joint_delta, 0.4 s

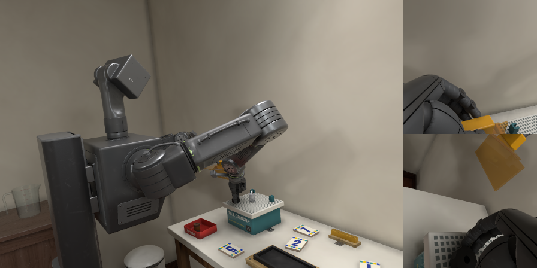R joints 110 20 -126 109 63 -31 60, 487 28 904, 0 0 -100, 67 74 0, 30, tips 13 18 104, 20 61 105, 5 61 105, -8 34 55, -18 33 50. L joints 55 65 -49 112 85 -45 56, 539 180 1023, 1 -74 -67, -100 0 0, 11, tips 14 -27 104, 20 -51 105, 6 -50 105, -9 -36 47, -18 -35 43. Torso joints 686. Base. Camera -194 -845 1321, 53 84 -13, 83 -54 -10

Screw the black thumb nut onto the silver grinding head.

R500500500500500500500482t500501500i500495500m500497500r500500500l500499500 L500500500500500500500489t502486495i499508497m499507497r500501499l500500500 B500500500
